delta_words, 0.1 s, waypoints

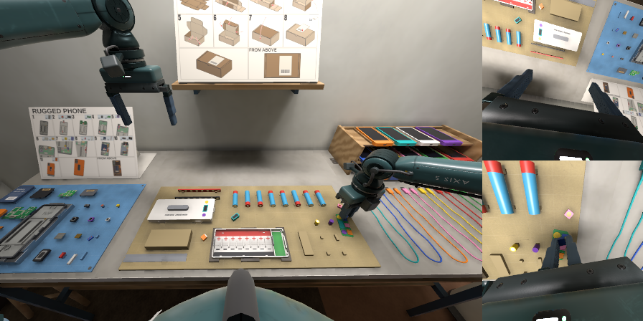R 342 457 306, 0 100 0, 97 0 25, 15. L -237 173 395, 0 100 0, -100 0 0, 110. Base. Head 0 38. Camera 495, 0 61 79, 100 0 0

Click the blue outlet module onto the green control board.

R right 7 down 2 near 1 cw 24 close 15 L down 1 E501500
